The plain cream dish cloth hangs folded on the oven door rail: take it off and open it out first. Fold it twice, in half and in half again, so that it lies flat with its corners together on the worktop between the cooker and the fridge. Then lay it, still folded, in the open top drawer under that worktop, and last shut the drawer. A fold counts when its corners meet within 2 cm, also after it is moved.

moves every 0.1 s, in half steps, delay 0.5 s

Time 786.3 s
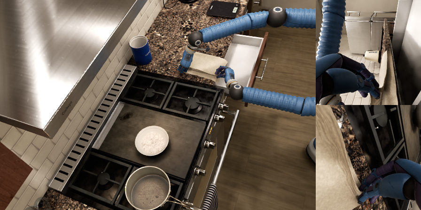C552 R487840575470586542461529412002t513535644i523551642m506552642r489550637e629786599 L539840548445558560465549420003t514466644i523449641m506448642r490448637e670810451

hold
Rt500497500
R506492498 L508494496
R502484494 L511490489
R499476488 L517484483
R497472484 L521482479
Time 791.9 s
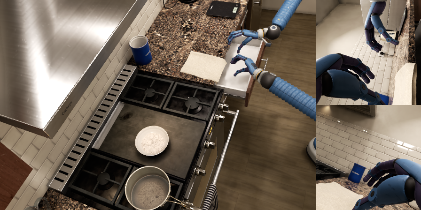C552 R567823587423562481436429528068t515500643i523583642m507583642r490584637e704790682 L561823543429556542500560420055t515493644i523423642m506423642r489422638e675795406

R500496498 L502498500
hold
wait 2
R504496500
hold
hold
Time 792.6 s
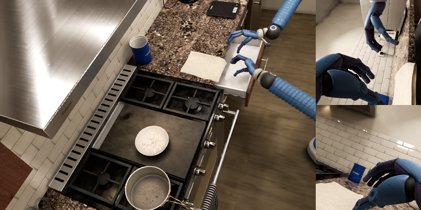C552 R567823587424562481436429528068t515500643i523583642m507583642r490584637e704790682 L561823543429556542500560420055t515493644i523423642m506423642r489422638e675796406

L504496498
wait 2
L504496500
hold
L504496498498500500500
L504498498498500498500
Le499514510
L506498498
L504498498498500500500
L504500498e497520510
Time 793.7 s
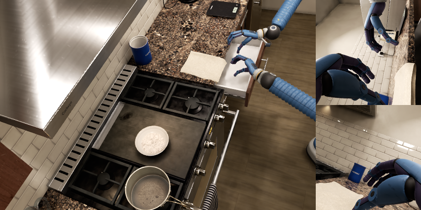C552 R567824587424562481436429528068t515500643i523583642m507583642r490584637e704790682 L562823543429556542500560420055t515493644i523423642m506423642r489422638e675796406

L504498498498500498500e498524508
L506500496e498522508
L506494496498498500500e498518508
L506498498498498500500e500518506
L504500496498498498500e498516508
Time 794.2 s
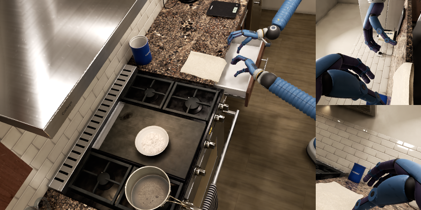C552 R567824587424562481436429528068t515500643i523583642m507583642r490584637e704790682 L562824543429557541500559419055t515493644i523423642m506423642r489422638e675794406

L502498496498496498500e498502508
L502494496e498500508
L504498496500496500500e497498510
L502496494500496502500e496490508
L500494494500496502500e497488510
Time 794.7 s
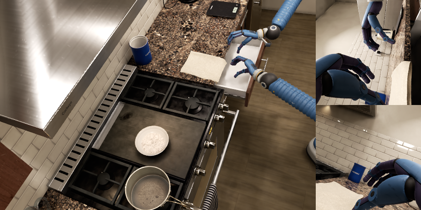C552 R567824587424562481436429528068t515500643i523583642m507583642r490584637e704790682 L562825542430559540502558418055t515493644i523423642m506423642r489422638e675796405

L498496494500494500500e497492510
L498492494500494502500e497492510
L498494494500496502500e497496510
L496486494502496502500e497496510
L498488494502496502500e497498510
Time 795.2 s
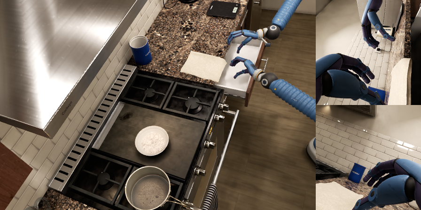C552 R567824587424562481436429528068t515500643i523583642m507583642r490584637e704790682 L561825540428559537505557418055t515493644i523423642m506423642r489422638e675798405

L498490496502496504500e498500508
L498486496504496504500e497498510
L498488496504496504500e497502510
L498486496e497502512
L500486498504498504500e497502512
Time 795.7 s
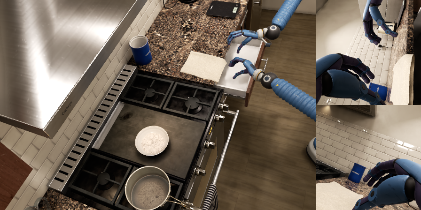C552 R567824587424562481436429528068t515500643i523583642m507583642r490584637e704790682 L559824539426558534508558419055t515493644i523423642m506423642r489422638e675797405

L500486498
L502490498504498502500
L500488498504498504500e497508510
L502488498e497502510
L502486500502500502500e497502510
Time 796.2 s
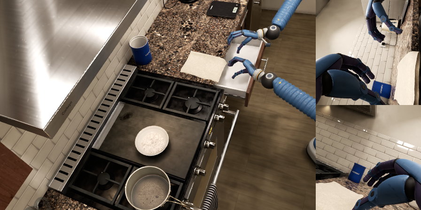C552 R567823587423562481436429528068t515500643i523583642m507583642r490584637e704790682 L557821538424555533509560421055t515493644i523423642m506423642r489422638e675796405

L502486500504500502500e498504508
L502492500e497506512
L502490500502500502500e497506512
L504492500e497508512
L504496498500500502500e497508510
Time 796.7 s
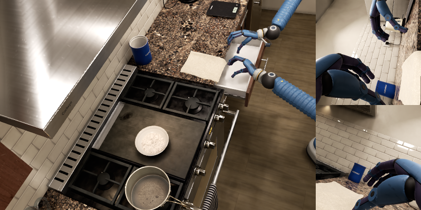C552 R567824587424562481436429528068t515500643i523583642m507583642r490584637e704790682 L557819538422552534508563423055t515493644i523423642m506423642r489422638e675796404

Le497506510
hold
hold
R498504496m499501500 L498508506512492493500t500501500
R496516494t500498500i500501500r500501500 L493522510523482487500t500502500i500499500m500499500r500499500e494552532
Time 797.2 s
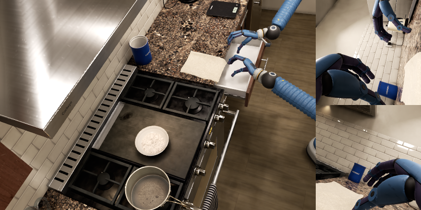C552 R567824587424562481436429528068t515500643i523583642m507583642r490584637e704790682 L557818538421551535508564424055t515493644i523423642m506423642r489422638e675796404

R494522494t500496499i500503500m500503500r500503500 L489530513527478485500e494558536
R492518494t500498500i500501500m500501500r500501500 L489528513527478485500m500498500
R494518494t500496499i500504500m500504500r500504500 L493530514527478485500t500501500i500499500r500499500
R494516494t500499500i500502500m500502500r500502500 L491526510527478485500t500502500i500498500r500498500
R494518494t501496499i500505500m500505500r500505500 L491528512525478485500
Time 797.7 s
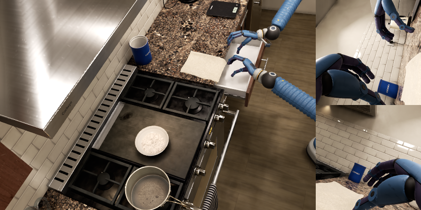C552 R566824587423562481436429528068t515500643i523583642m506583642r490584637e704790682 L556818539421551535510567426055t515494644i523423642m506423642r489422638e675798405

R494520494t501498500i500502500m500502500r500502500 L491528512525478485500m499499500
R494518494t500496499i500504500m500504500r500504500 L491528510527476485500e503558554
R492518494 L489528511525478487500m500499500e501538552
R488524493 L484528509516486491500e496514546
R482530493t500499500 L480532507506494496500e496512542
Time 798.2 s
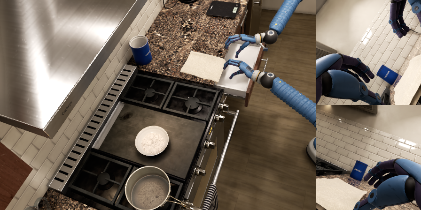C552 R563831586423562481436429528077t514496642i523587642m506587642r490588637e700791680 L552829542423555532537580452060t514496644i523421642m507421642r489420638e674813413

R478530493 L478532503502498500500e498520540
R476530491 L478534505e500526542
R476528493 L476530505
R476524495 L476526505
R476514497 L478514507
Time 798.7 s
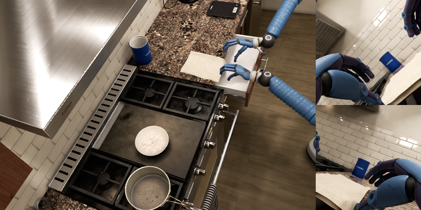C552 R560839585423562481436429528085t515491641i523592642m506592642r490593637e696792678 L548838545424558531553581476062t514497644i523421642m506420642r489420638e675823423

R478504501 L480504505
R478498501e477496487 L482496507
R478496501e479496487 L482496509
R476492501 L480496509
R480496503 L480494509
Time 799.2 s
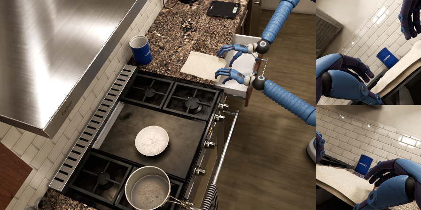C552 R553847583424562481436429528086t515491641i523592642m506592642r490593637e688794674 L542846547424558531553582476062t514497644i523421642m506420642r489420638e675829431

R488496501
L500494500
hold
hold
hold
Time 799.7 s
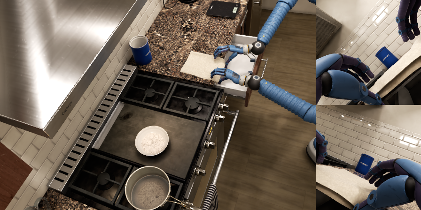C552 R546848584424562481436429528086t515491641i523592642m506592642r490593637e684794671 L535848550424558531553582476062t514497644i523421642m506420642r489420638e675829439

hold
R516494499 L514494495
R528492497 L528492491
R536490494 L533490486e501500476
R536490494 L531490486e501498478
R534488498 L529488487e501498480
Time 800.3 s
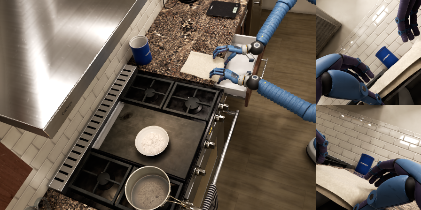C552 R545848584424562481436429528086t515491641i523592642m506592642r490593637e683794671 L534848550424558531553582476062t514497644i523421642m506420642r489420638e675829441

R534484502t500502500i500498500m500498500r500498500 L529486487i500501500m500501500r500501500
R538470506t500502501m500499500r500497500 L529474485t500499500i500502500
R541460514t500509503i499495500m500497500r500494500 L529466483t501493501i500505499m500502499r500502500
R543454516t500502500i500498500r500498500 L529460483t500499500i500501500m500501500
R543454516t500501499i500495500m500495500r500496500 L529460481t500497501i500503500m500502500r500502500e497476472
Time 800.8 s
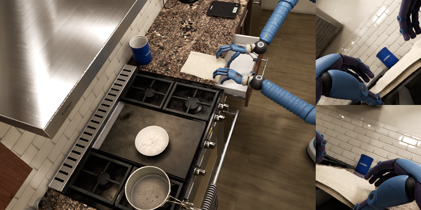C552 R551847583423562481436429528086t515491641i523592642m506592642r490593637e687794673 L539847548424558531553582477062t514497644i523421642m506420642r489420638e675829434

R541454514i500495500m500495500r500495500 L529460481t500501499i500499500
R541454516t500503501i500495500m500495500 L529464481i500501500r500502500
R541454516t500505501i500495500m500495500r500495500 L529462483t500499500i500501500
R541454516i500495500m500495500r500495500 L529462483t500494501i500505499m500503499r500502500
R541454516t500504500i500495500m500495500r500495500 L529462483t500499500i500501500m499500500e499474478
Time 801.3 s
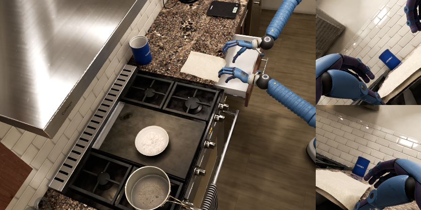C552 R560841586423562481436429528077t515497643i523588642m506590642r490588637e696792678 L546842545424558530553582476056t515493644i523424642m506422642r489421638e675826424

R541454516t500504501i500495500m500495500r500495500 L529460481t500495501i500502500m500501500r500502500
R541452516t500505501i500495500m500495500r500496500 L529460483t500501500i500499501m500501501
R539456514t500505501m500496500r500497500e541504512 L527464485
R524472509 L517476487i500499500
R510488501t500501500i500498500
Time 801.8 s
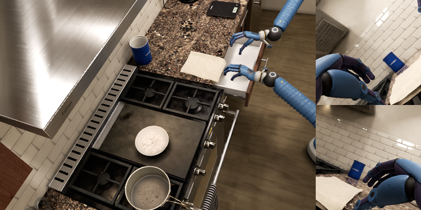C552 R572828591423562481436429528065t515500643i523580642m506581642r490581637e709790684 L554831539424558530553582476052t515492644i523426642m506424642r489424638e676820414

Rt500507501i500495499m500497499
Rt500500499i500501500m500499500
Rt500501500i500501500
Ri500503501m500501501
Ri500501500m500501500 L504494500
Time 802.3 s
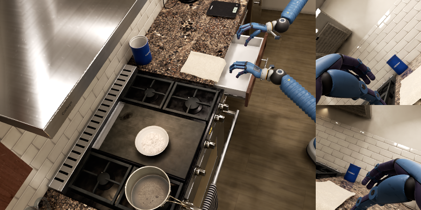C552 R581818595423561481436429528052t515507644i523574642m506574642r490575637e721790687 L561823535424557530552582476050t515491644i523427642m506426642r489426638e677814406

R504494498 L504494500
hold
hold
R502494500516490503500 L504494498488508507500m500501500
R502492498534480506500r500499500 L504492496475516513500i500501500
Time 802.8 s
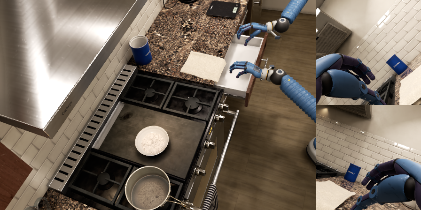C552 R581819595424562481436429528049t515509644i523573642m506573642r490575637e721790687 L560823535424558531553582476050t515491644i523426642m506426642r489426638e677814406

R504492498540474508500i500499500m500499500 L504490494471520517500t500498500i500502499e495454488
R504494498540474508500 L506490496471522517500t500500499i500501500r500501500e496454490
R504494500540474508500t500503501i500498500 L506492496471522515500t500499500i500501500m500501500
R504492498540474508500t500501500i500499500 L504492496471522515500i500499501
R504494498540474508500t500502500i500499500m500499500 L504492494471520515500
R502494498540476508500t500505500i500497499m500498499r500499500 L504492494471520515500i500501500
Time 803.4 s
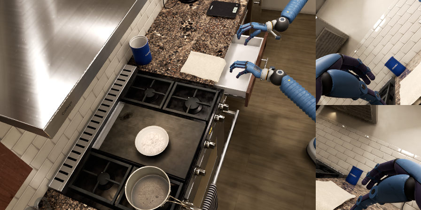C552 R581818595424562482436426519049t515509644i523574642m506574642r490575637e723789688 L561823535424557530549582469050t515491644i523426642m506426642r489426638e677810405

R502492498540476508500t499500500i500499500m501500500 L504492496471522515500i500501500
R504492498540474508500i500501500 L504490496471522515500r500501500
R504492498540474508500m500500501 L504492496471520517500
R504494498538476508500 L504492496471520517500t500499500m500501500
R502494498536478506500 L504492496473520513500
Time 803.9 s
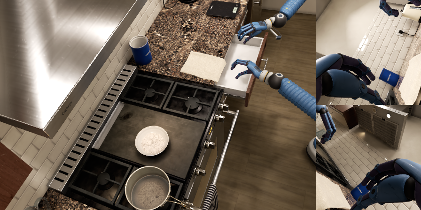C552 R581818595422562489443423469046t515511644i523572642m506573642r490574637e727787689 L561821534420553530525573437047t515490644i523427642m506428642r489427638e677799400

R502494498534478506500e492466496 L504492496475518511500
R504494498530480506500t501500500m500499500r500499500 L506492496479516513500i500501500
R504492500526482505500t501505500i500498499m500498499 L506494496481514511500
R502494500526484505500t501500500i500500501m500499500 L504494496480512509500
R502494498526484505500t500499500i500500501m500501500 L502490498483512511500r500501500
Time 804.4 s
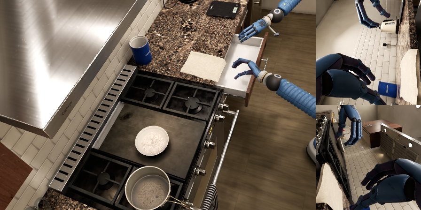C552 R581817595420559494461439431046t514511644i523572642m506572642r490573637e728780689 L561820533418548531500554416047t515489644i523428642m506428642r490428638e677790399

R504494498526484505500m500501500 L504492498483514511500
R504494498526484505500i500499500 L504494496480514509500
R502494498526484505500 L504492496479514511500
R504494500532480506500t500504500i500497499m500499500 L504492496477516513500t500499500m500501500
R504494498532480506500t500501500i500499500 L504492496477516513500
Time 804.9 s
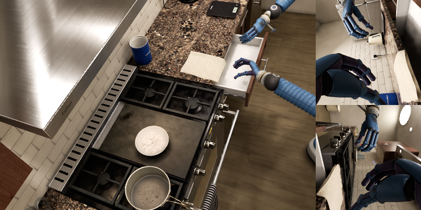C552 R581816595417556496478460411042t515514645i523571642m506570642r490572637e727767687 L562819533418546533483535408045t515489644i523429642m506428642r490428638e677783399

R504494498520488503500i500501500m500500501 L504494496484510507500
Ri500501500m500501500 L504496498494504502500e495510512
hold
R502496500
Rm500499500 L502496498
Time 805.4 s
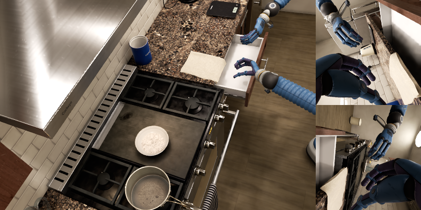C552 R581816595415553497494485401044t515512644i523570642m506571642r490572637e724751682 L562818532417544536467514407045t515488644i523429642m506429642r490428638e677779400

hold
hold
L502496498
hold
hold
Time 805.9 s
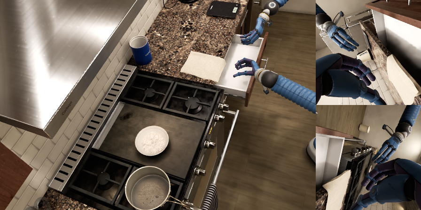C552 R581816595415552497500494400043t515512644i523570642m506571642r490572637e722745680 L562818532418543537462506408044t515488644i523429642m506429642r490428638e677778401

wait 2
R500494496502500504500
R498492494502498506500
R496490490502498508500
R491490488505500512500
R489488487507500516500
R487486485507500518500
R485482483509502520500
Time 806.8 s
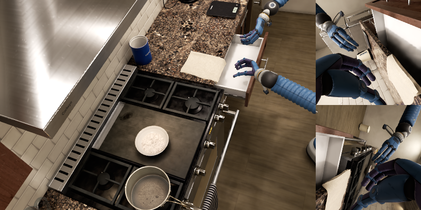C552 R581816594414551497500495400043t515512644i523570642m506570642r490572637e722745680 L562818532418543537462506408044t515488644i523429642m506429642r490428638e677779401

R483480483511504521500e478534503
R483480485515506523500e476546505
R482480491517508523500e476548505
R478474495519508523500e476546505
R478476499523510521500e474550503
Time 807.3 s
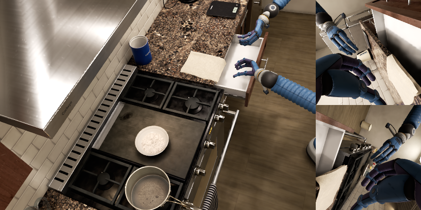C552 R577813591408540499501500400043t515512644i523570642m506570642r490572637e720750681 L562818532418543537462506408044t515488644i523429642m506429642r490428638e677779401

R478476503525514521500e474550503
R480480507529516517500e472550501
R485482511533516512500e472550499
R489488511535516510500e472554499
R493492510536516506500e472550497
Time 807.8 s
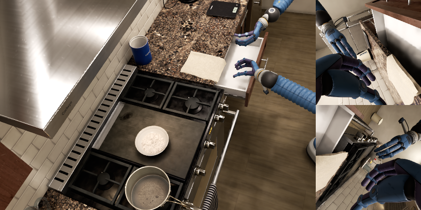C552 R570807590402519510493515401043t515512644i523570642m506570642r490572637e715759682 L562818532418543537462506408044t515488644i523429642m506429642r490428638e677779401

R496496508538514500500e470552496
R500502506540510494500e472554495
R504500502542508492500
R508510500541504488500
R510512497539500484500
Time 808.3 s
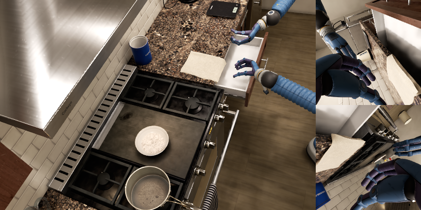C552 R565803593404502527476540412043t515512644i523570642m506570642r490572637e709770682 L562818532418543537462506408044t515488644i523429642m506429642r490428638e677778401

R514510493539498480500
R518512491539494480500
R517514489537492478500
R517512487533490478500
R519512483531486478500
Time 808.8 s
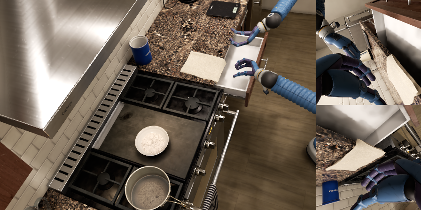C552 R565805595406497533475572435043t515512644i523570642m506570642r490572637e702782681 L562818532418543537462506408044t515488644i523429642m506429642r490428638e677778401

R519510485529486479500
R519510485525486479500
R519510485521486481500e484530491
R517508485517486485500e486528491
R515506487515488487500
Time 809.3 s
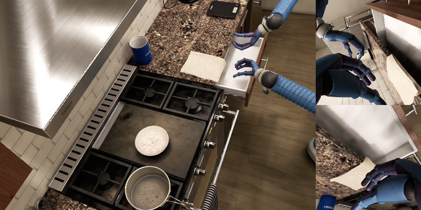C552 R569810592404505527494591460043t515512644i523570642m506570642r490572637e696791678 L562818532418543537462506408044t515488644i523429642m506429642r490428638e677778401

R513502489511490489500
R512500491508492492500
R508498496506496496500
R504498498502498498500
hold
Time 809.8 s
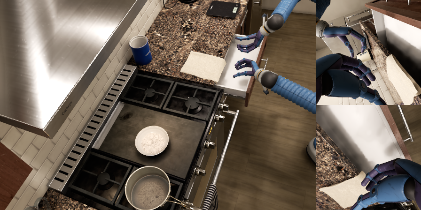C552 R573815588403519514516597484043t515512644i523570642m506570642r490572637e692798676 L562818532418543537462506408044t515488644i523429642m506429642r490428638e677779401

hold
hold
hold
hold
hold
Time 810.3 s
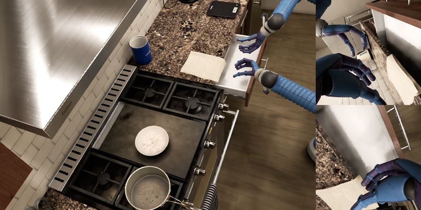C552 R575816586403524510523597490043t515512644i523570642m506570642r490572637e691799675 L562818532418543537462506408044t515488644i523429642m506429642r490428638e677778401

hold
R500496494 L500494502485508511500
R498494490 L496494506469514520500
R497494488502502500500 L496492508461518524500
R497496488 L498494508461518524500
R499496486500502500500 L496494506461518524500
R499494486 L496492506461518524500e490484541
R497494488500502500500e483526485 L496492506461518524500e490504537
R497494488 L496492506461518524500e488512535
R497496486 L496496508461518524500e488516535
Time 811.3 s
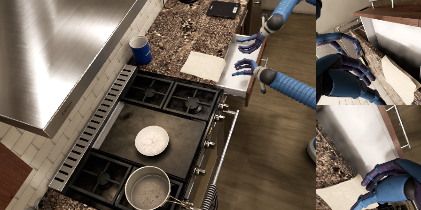C552 R574815585403524511523597490043t515512644i523570642m506570642r490572637e688802673 L561818533416540536455484412044t515488644i523429642m506429642r490428638e676772405

R497492488502502502500e490512493 L496492506463516524500e488516535
R499494488e487520489 L496492504463516524500e488522533
R499492486500502500500e490516493 L496490506461518524500e488524535
R497496486e483522485 L496496506461518524500e490528539
R497492488500502500500 L494490506463516524500e490528533
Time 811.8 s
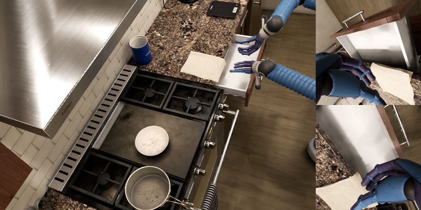C552 R573816582404524512523597490043t515512644i523570642m506570642r490572637e684808670 L559817535414534538449444434044t515488644i523429642m506429642r490428638e674766413

R499496488 L496494506463516524500e488532535
R497494488 L496494508461516524500e492518536
R497492488502502500500 L496488506461518526500e490510539
R499496488 L498494504465516524500e494508530
L498498502479510513500
